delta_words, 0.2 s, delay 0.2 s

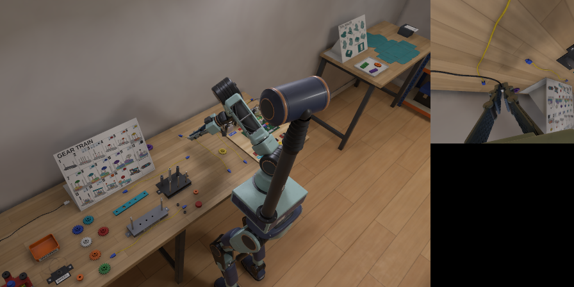R -5 1303 1344, -71 71 3, -5 0 -100, 8. Base. Camera 1384, 7 71 70, 100 -9 0

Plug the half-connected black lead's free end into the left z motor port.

R right 80 up 52 away 30 tipaway 2 ccw 16 tipright 16 close 8
